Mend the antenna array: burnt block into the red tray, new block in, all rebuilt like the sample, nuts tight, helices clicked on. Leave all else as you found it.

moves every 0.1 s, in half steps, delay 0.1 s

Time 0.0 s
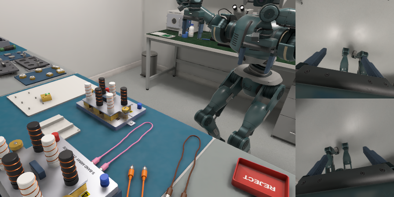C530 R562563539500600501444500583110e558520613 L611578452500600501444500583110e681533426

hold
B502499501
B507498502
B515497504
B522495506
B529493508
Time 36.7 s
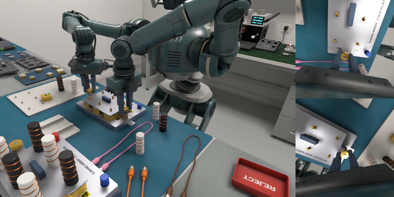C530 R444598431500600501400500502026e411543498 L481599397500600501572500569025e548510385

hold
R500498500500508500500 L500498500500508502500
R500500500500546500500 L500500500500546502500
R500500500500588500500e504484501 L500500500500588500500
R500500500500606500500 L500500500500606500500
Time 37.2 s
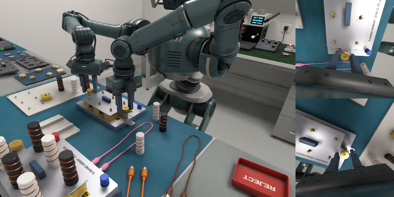C530 R444598431501600501401500517034e411543498 L481599397499600501582500557034e549511384

R500498502500608500500 L499500498500608500500
R500500502500608500500 L498500500500608500500
R498500500500610500500e504486501 L500500500500608500500
R500500500500610500500 L500500500500608502500
R500500500500608500500 L500500500500608502500e504522484
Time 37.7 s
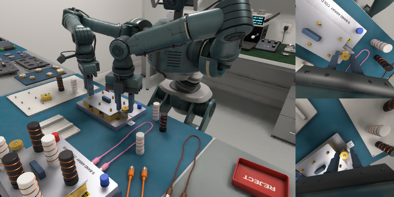C530 R443598431501600501464500593034e412539498 L481599397500600501591500459034e550520377

R500500502500608500500 L500500500500610500500
R500500502500608500500e508478502 L500500500500610500500
R502500500500610500500 L500502500500608500500
R502498500500610500500 L500500500500608500500e500520490
R500500500500608500500 L500500500500608500500
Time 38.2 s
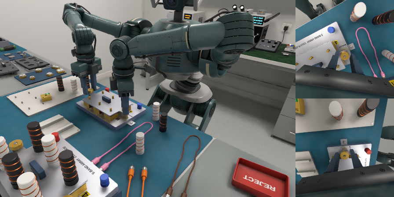C530 R444598431501600501562499578034e414534499 L481599397500600501511501401034e551527372

R500500500500608500500 L500500500500608500500
R500500500500608500500e508482500 L500502500500608500500
R500500498500608500500 L500500500500610500500e502516492
R500500498500610500500 L500500500500610500500
R500500500500610500500 L500500500500608500500
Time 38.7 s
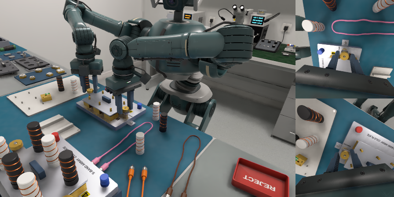C530 R444598431501600501599499486034e415529498 L481599397500600501420500441034e551533370

R500500500500608500500 L500500500500608500500
R500498500500608500500e515474497 L502500500500610500500e501514494
R500498498500610500500 L500500500500610500500
R500500498500610500500 L500500500500608500500
R500500500500608500500 L500500498500608500500
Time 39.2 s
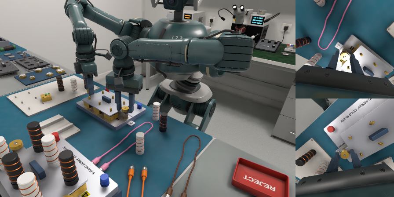C530 R444598431501600500537500407034e418523498 L481599397500600500408500540034e551538368

R500500500500608500500e517472496 L500500498500608500500e502512499
R500500500500608500500 L500500500500608500500
R498500500500600500500 L500500500500602500500
R498500500500562500500 L500500500500564500500
R500500500500522500500
